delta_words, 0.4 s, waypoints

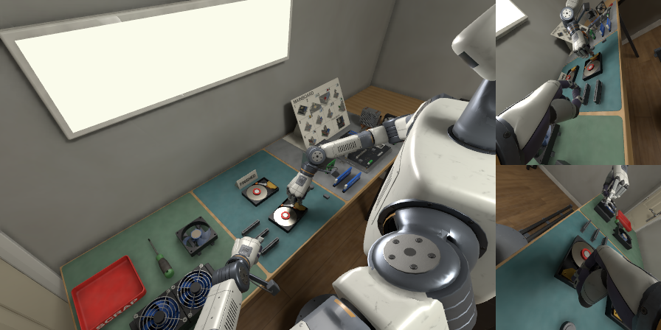R 182 805 650, -1 100 -1, -67 -1 -74, 0, tips 21 43 81, 18 41 122, 6 43 74, -10 40 66, -22 39 60. L -19 743 383, -1 97 26, -33 24 -91, 0, tips 33 -78 95, 29 -110 121, 5 -41 64, -10 -38 59, -22 -37 55. Base. Camera 837, -3 66 75, 100 4 0

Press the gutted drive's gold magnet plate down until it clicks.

R right 4 up 3 away 2 cw 1t501502500i498510503m500500500r500500500l500501499 L left 1 away 3 tipaway 0t500499500i500500500m500501501r500500500l500500500 B500500500
